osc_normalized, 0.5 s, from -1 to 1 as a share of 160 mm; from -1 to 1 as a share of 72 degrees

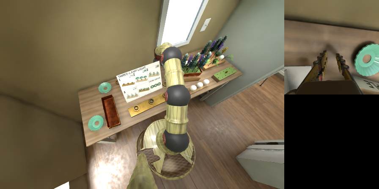R 790 -177 28, 5 -13 -99, 34 -93 14, 30. Base. Camera 45 176 894, 46 -10 -88, -21 -98 0

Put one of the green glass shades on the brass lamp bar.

[0.015, -0.057, 0.146, -0.001, -0.003, -0.070, 0.48, 0.000, 0.000, 0.000]
